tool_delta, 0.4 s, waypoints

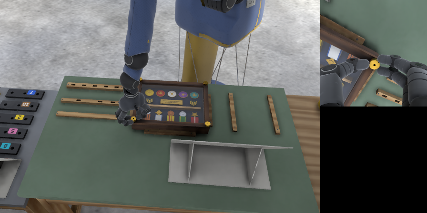R -110 1030 755, 0 100 1, -93 0 -37, 17, tips 0 -21 159, 15 18 160, -15 19 160. Base. Camera 1094, 1 78 63, 100 -1 0

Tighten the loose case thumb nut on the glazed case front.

R501502500501500592483t500506497i500496498m500495499 B500500500
